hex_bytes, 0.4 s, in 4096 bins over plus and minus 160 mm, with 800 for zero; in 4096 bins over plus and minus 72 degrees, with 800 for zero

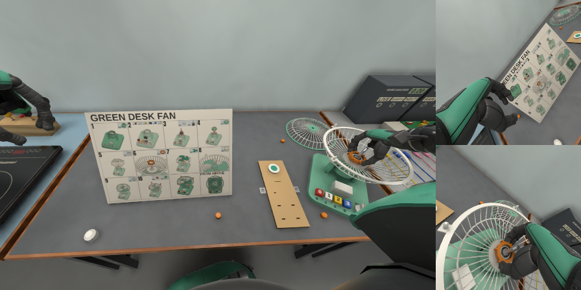R 480 388 331, 1 100 0, -2 0 100, 43, tips 15 21 124, 24 77 126, 6 81 125, -10 41 58, -21 40 53. L -324 190 208, 0 100 0, -30 0 -95, 26, tips 15 -27 124, 24 -67 125, 6 -67 125, -10 -40 66, -21 -39 59. Base. Camera 530, 2 72 69, 100 -3 0

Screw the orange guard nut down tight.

81C8018077FC80B9AAB608008008008008008008008008007F480A7FC7FA8117E1800800800800800800BC3800800800800800800800800800800800800800800800800800800
